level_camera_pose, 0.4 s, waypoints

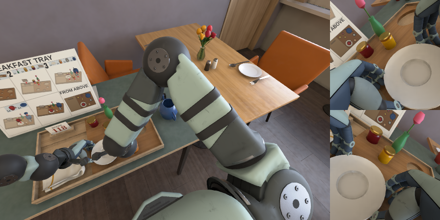R -194 571 234, -24 96 -14, -24 8 97, 35, tips 9 14 104, 17 63 105, 4 60 104, -10 54 101. L -297 570 203, 26 97 0, 24 -7 -97, 43, tips 14 -12 104, 18 -68 106, 4 -66 105, -10 -66 102. Base. Head -26 53. Camera 604, 0 80 60, 100 0 0
R452643308476596486476508597035t500500500i500500500m500500500r500500500 L426642301526597500524493403043t500500500i500500500m500500500r500500500 B500500500 E500500

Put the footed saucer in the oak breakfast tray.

R455641309477596485477509597041t504499500i501503500m500506501r500511501 L422642299527596498524491403044t502500501i500501500m499496501r499494501
